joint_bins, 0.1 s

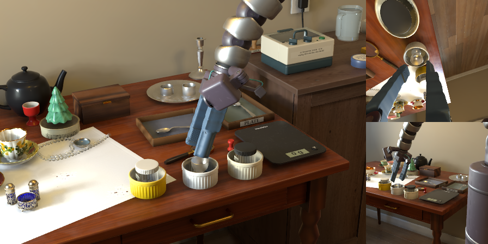R joints -27 23 -1 14 16 11 -18, 667 391 847, 23 29 -93, -58 81 11, 57. Torso joints 237. Camera 260 1606 1515, 32 -85 -42, -94 -34 -3

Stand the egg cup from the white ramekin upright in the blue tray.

128 129 128 128 129 127 126 124 128
